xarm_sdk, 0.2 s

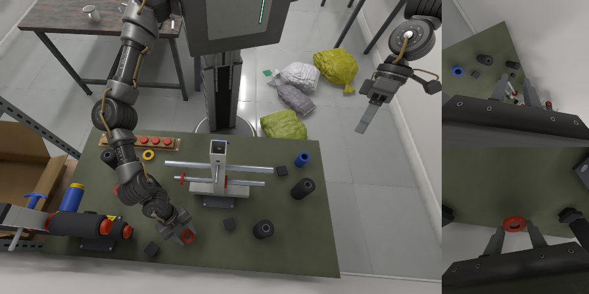R 712 -326 55, 48 28 -83, -45 89 3, 47. L 597 202 426, 53 -41 -74, 36 -69 63, 32. Base. Camera 795 -218 884, -44 10 -89, 23 97 0
right.set_servo_cartesian([711.7, -325.5, 54.9, 177.7, 33.6, -154.5])
right.set_gripper_position(360)
left.set_servo_cartesian([597.3, 202.5, 426.5, 139.4, -12.7, 38.1])
left.set_gripper_position(247)
base.move(0.0, 0.0, 0.0)

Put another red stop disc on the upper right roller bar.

right.set_servo_cartesian([703.3, -322.7, 112.0, 167.9, 43.0, -161.6])
right.set_gripper_position(286)
left.set_servo_cartesian([596.7, 202.2, 426.9, 139.4, -12.7, 38.1])
